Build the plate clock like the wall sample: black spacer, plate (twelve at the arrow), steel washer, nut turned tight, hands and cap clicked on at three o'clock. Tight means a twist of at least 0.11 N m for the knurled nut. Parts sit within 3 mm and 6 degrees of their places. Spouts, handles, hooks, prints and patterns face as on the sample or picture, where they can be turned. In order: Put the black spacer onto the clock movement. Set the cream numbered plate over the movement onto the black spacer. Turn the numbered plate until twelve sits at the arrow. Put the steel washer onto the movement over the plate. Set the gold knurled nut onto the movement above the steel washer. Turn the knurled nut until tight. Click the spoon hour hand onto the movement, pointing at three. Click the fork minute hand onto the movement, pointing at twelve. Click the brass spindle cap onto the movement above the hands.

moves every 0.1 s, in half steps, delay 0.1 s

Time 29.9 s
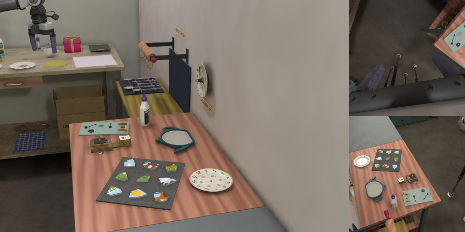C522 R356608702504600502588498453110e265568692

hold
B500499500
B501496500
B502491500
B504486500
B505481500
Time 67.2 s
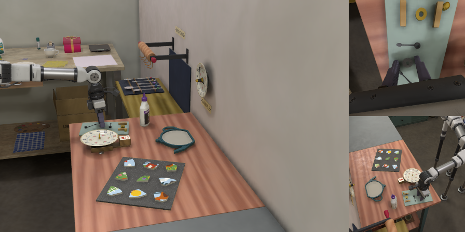C522 R424679656508600503533500406035e337606617

R500502500498498500484
R500500500
hold
hold
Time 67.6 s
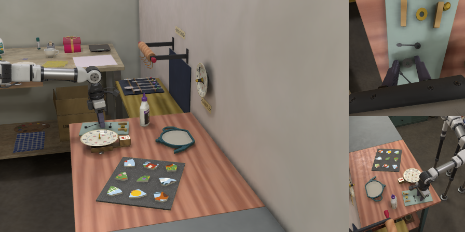C522 R424679656508600503534500406035e337606617

hold
hold
hold
hold
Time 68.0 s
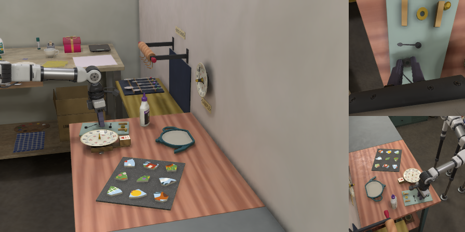C522 R424679656509600503534500406019e337606617

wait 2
R500488498
R501470494500498500500
R500448476500494500500
R501436452500490500500
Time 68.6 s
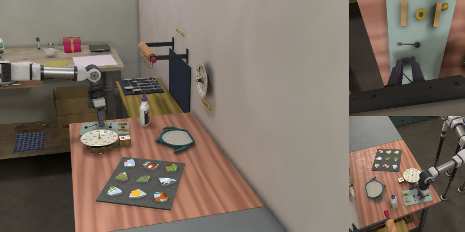C522 R424675655508600503535500406019e335604617

R499438428500486502500
R501450410500484502500
R500466398500484502500e474494496
R500474392500484500500
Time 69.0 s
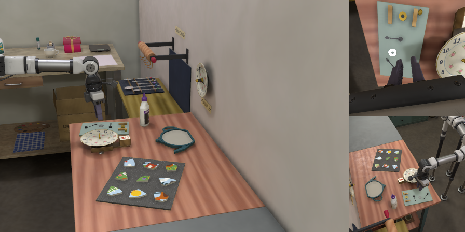C522 R424665642508600504543500410019e331599617

R500484390500482500500
R502488392500482502500
R502496398498484502500
R501500406498486500500
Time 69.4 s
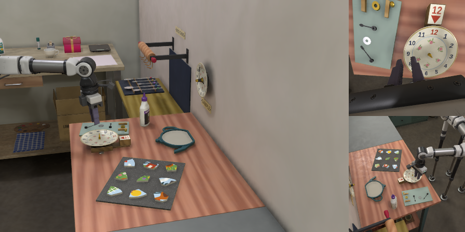C522 R424660618507600506554501416019e329599617

R501504428498490500500
R500502454500494500500
R500502478
hold
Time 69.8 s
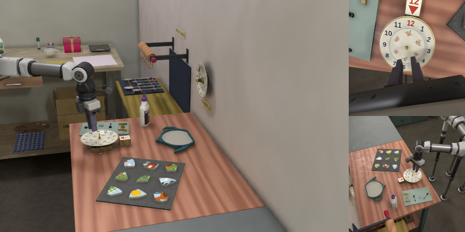C522 R424661605507600506560500420019e330600617

hold
hold
hold
R501492512500500502516
R500486526
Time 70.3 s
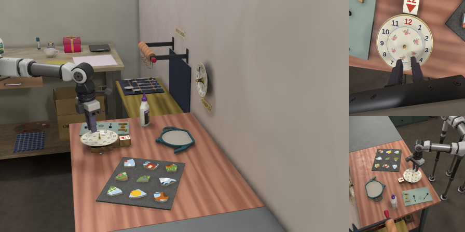C522 R424661604507600505560500420019e330600617

R501486552498504502500
R499492572498508502500e496496500
R499500592498512504500e502500500
R498506600498512504500e506496503
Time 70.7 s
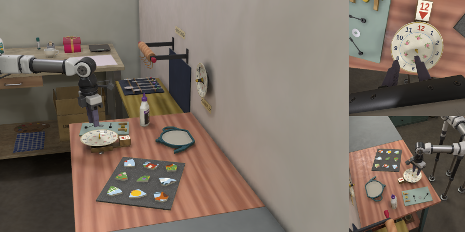C522 R424658616505600504557500418035e330598617

R500512604498512504500e514496503
R500518604498512502500
R500522602498512502500
R498532600498512504500
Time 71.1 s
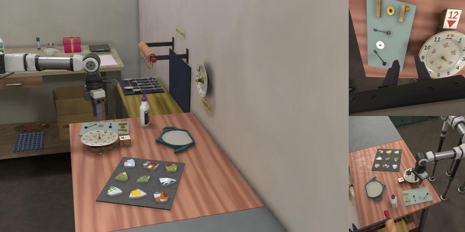C522 R424661637503600501549500413035e332598617

R500538588500512504500
R499544574500510502500
R499540548500506502500
R500532526500504502500
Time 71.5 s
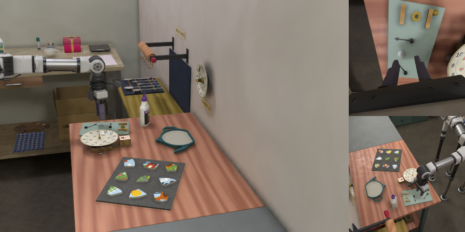C522 R424670655500600500543499410035e340601618

R501518508
R500508502
hold
hold
hold
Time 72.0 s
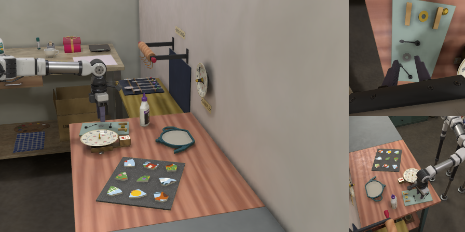C522 R424672656500600500542500409035e342602618

R500510500
R500520502
R500530502
R500532500
R500528500
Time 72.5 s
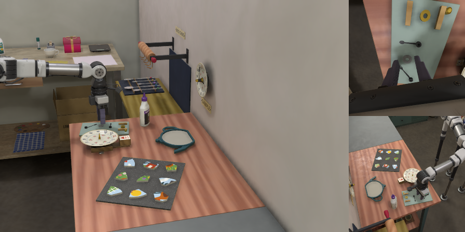C522 R424676656500600500542500409035e342604618

R500520500
hold
hold
R500502500500500500497
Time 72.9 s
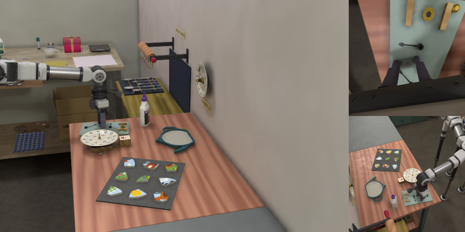C522 R424679656500600500542500409035e343605618

R500500500
hold
R500500500500500500496
hold
R500500500500500500497
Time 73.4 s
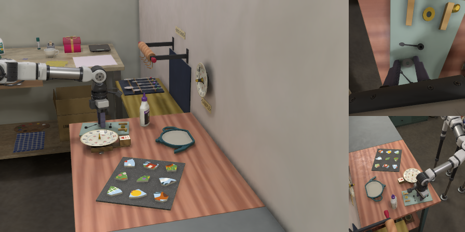C522 R423679656500600500542500409031e342605618

hold
R500500500500500500497
hold
R500500498500500500497
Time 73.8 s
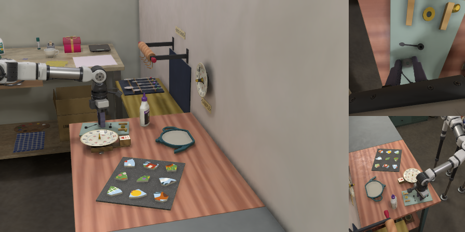C522 R423679656500600500542500409025e342605618

hold
R500500500500500500497
hold
hold
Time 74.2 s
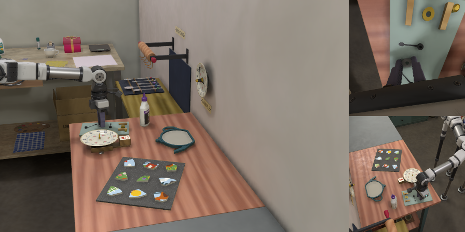C522 R423679656500600500542500409022e342605618

R500484498500500500496
R501468494500498500509
R500448476500494500500
R499438452498492500500
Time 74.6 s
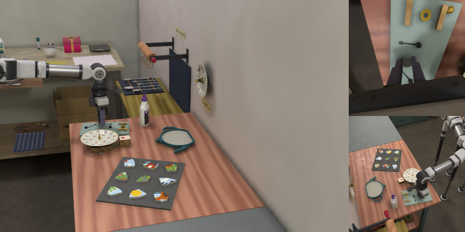C522 R424675655500600500543501410021e342603618

R499440426498490500500
R501450408500488500500e472486499
R502466396500486502500e476494498
R502476390498486502500e480502496
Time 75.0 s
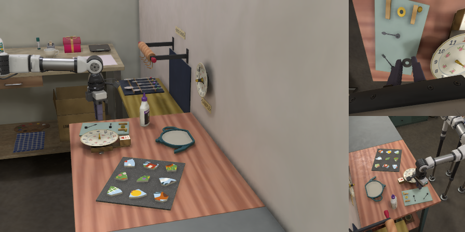C522 R424664640500600501549500413022e336599618

R500484390498486502500
R500490390498486500500
R502498396500488500500
R501500406500490500500
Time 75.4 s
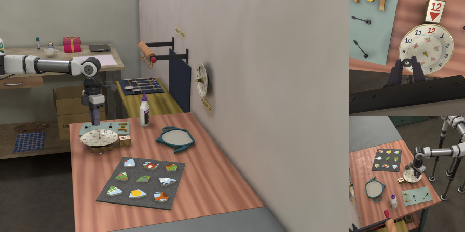C522 R424661618500600500558500418022e333599617

R501502428498492502500
R501504452498494502500
R502504478
hold
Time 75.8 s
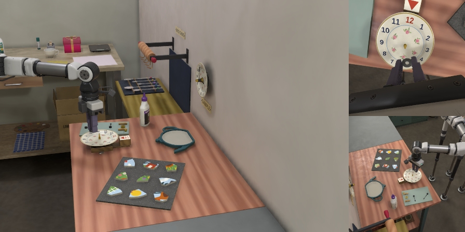C522 R424661604500600500562500421022e334600617

hold
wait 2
R509500507
R519502516
R528506523
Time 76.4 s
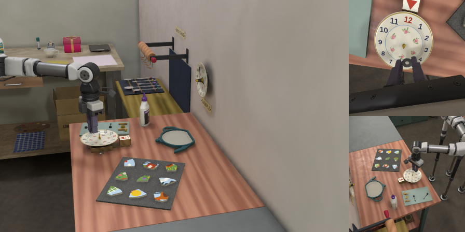C522 R425661604500600500562500421022e335600618

R528512525
R520516518
R509520509
R504520502
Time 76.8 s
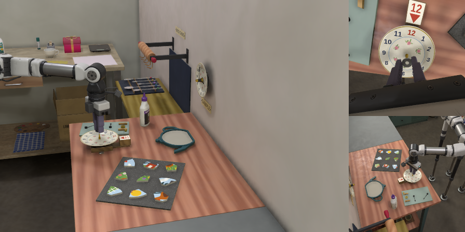C522 R430664609499600500562500421022e340601618

R500520500
R500518500
R500518500
R500516500e498516498
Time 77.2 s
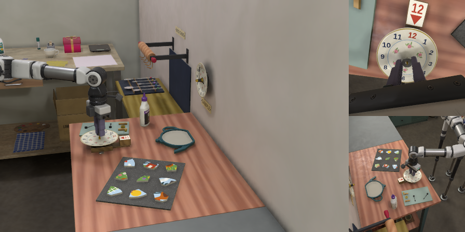C522 R430668609500600500562500421022e340602618

R500514500
R500514500
R500518500
R500518500
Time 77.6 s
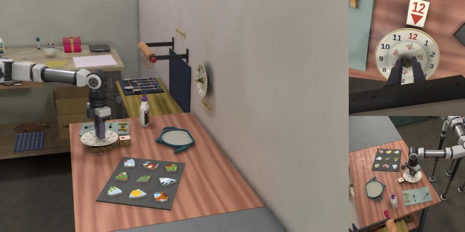C522 R430670609500600500562500421022e340605617

hold
hold
R500504500500498500510
R500500500
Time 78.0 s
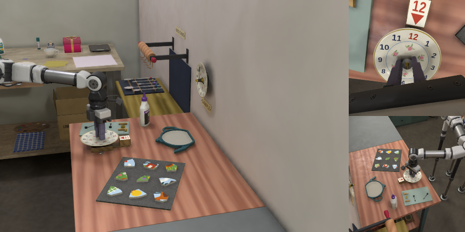C522 R430671609500600500562500422022e340605617

R500500500500500500500
hold
hold
hold
hold
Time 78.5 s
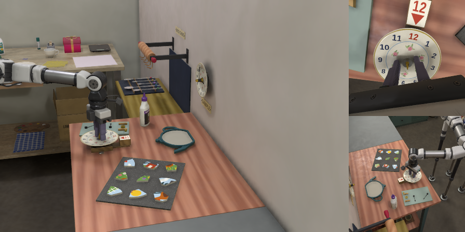C522 R430671609500600500562500422032e340605617

R500486500
R500468500
R500442500
R501428506500498500500
R511442531500488500500
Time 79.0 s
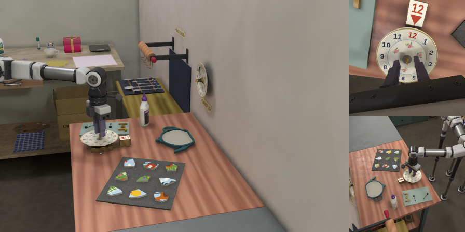C522 R430665609500600500562500422032e340602618

R523468558500476500500
R531496579500466500500
R534510588500464500500
R536518590500462500500
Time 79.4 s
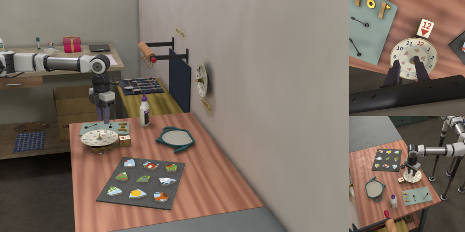C522 R434658619500600500573500431032e343597619

R536522588500462500500
R536528586500462500500
R534532586500464500500
R533536579502466500500
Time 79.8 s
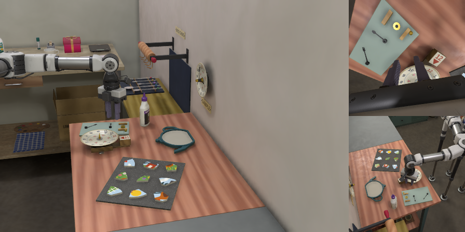C522 R442662639500600499590500456032e355599618

R527540571502468500500
R520538548502476500500
R511532527502484498500
R505518511502492498500
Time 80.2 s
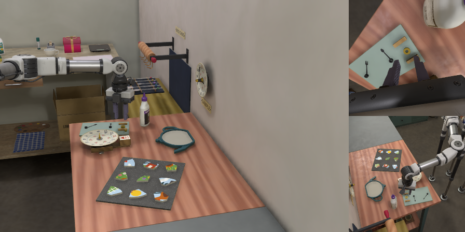C522 R447670651499600499597500474032e363602617

hold
R500500500500500500500
hold
hold
R502514500
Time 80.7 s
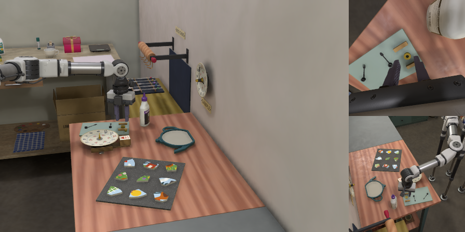C522 R447671652500600500597500476032e364602617

R502526500
R502536498
R502534498
R500528500
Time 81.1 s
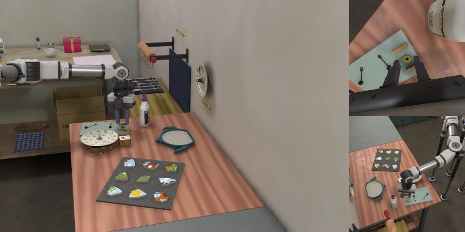C522 R447675652500600500597500476032e364604616

R500520500
R500510500
hold
hold
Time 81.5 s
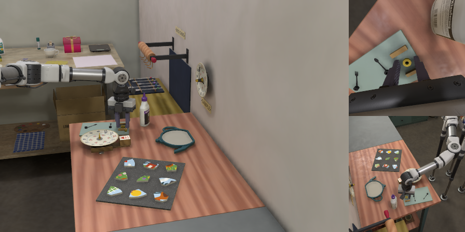C522 R447679652500600500597500476032e365606616

R500498500500500500483
R500494500
R500492500
hold
hold
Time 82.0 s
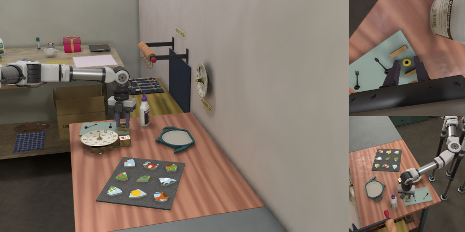C522 R447678652500600500597500476023e365606616

hold
hold
R500500500500500500497
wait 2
R500486500
R498468498e492492503
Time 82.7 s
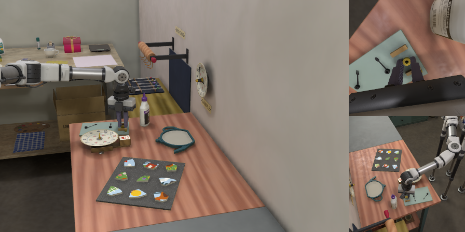C522 R447677652500600500597500476018e365605616

R494444483
R485434464
R476436439500498500500
R466448418
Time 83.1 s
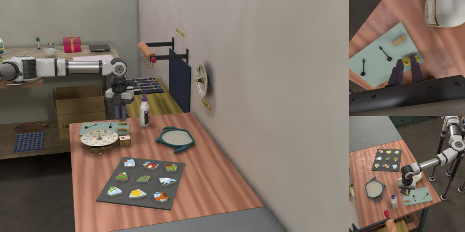C522 R446667647500600500597500476018e361602617

R461464404
R459476400
R460488398
R460494398498498502500e454508498
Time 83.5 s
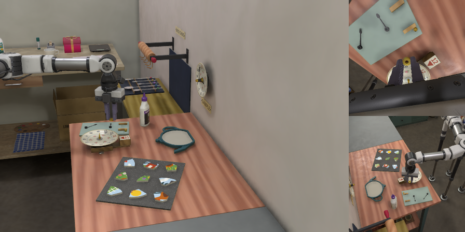C522 R438660628501600501597499477018e348600619

R461498402e462512496
R466502412e472514495
R474504433
R482506456
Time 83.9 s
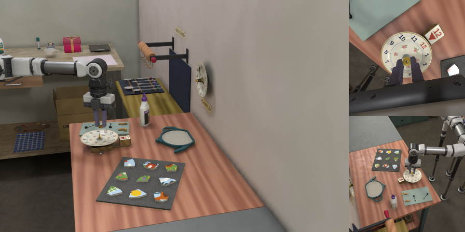C522 R431660610500600500598500478018e340601618

R492504479
hold
R500500500
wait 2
R503506512
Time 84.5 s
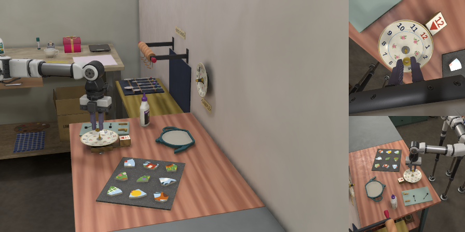C522 R429660606500600500598500478018e338602618

R506514521
R504520518
R503522508
R502522500
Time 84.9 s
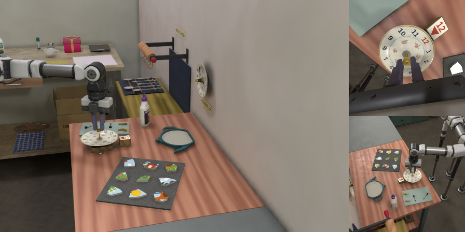C522 R430663609500600499598500478018e339604617

R500522498
R500520500
R500518500
R500516500
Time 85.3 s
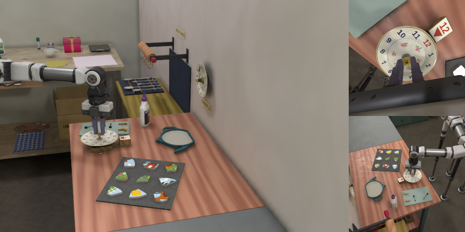C522 R430667609500600500598500478018e339605617

R500514500
R500510500
hold
hold
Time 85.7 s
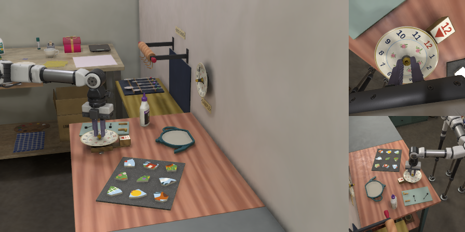C522 R430670609500600499598500478017e339606617

hold
R500504500
hold
R500506500
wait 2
R500504500502526500500
R500504500502556500500
